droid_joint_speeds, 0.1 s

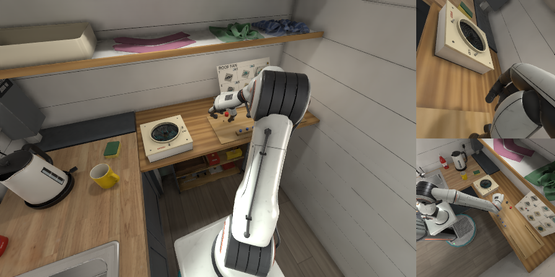R joints 36 28 94 36 67 -146, 656 -236 120, 29 -8 -95, 56 82 10, 44, tips 21 18 176, 22 106 168, 9 62 105, -14 58 93, -31 56 84. Torso joints 558. Camera 15 123 725, 63 -27 -73, -40 -92 0

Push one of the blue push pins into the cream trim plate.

[0.31, -0.08, 0.20, 0.38, -0.69, 0.37, 0.77, 0.005, 0.030, -0.057, 0.003, -0.038, 0.001, 0.000, 0.000, 0.000, 0.000, 0.000, 0.000, 0.000, 0.000, 0.000, 0.000]
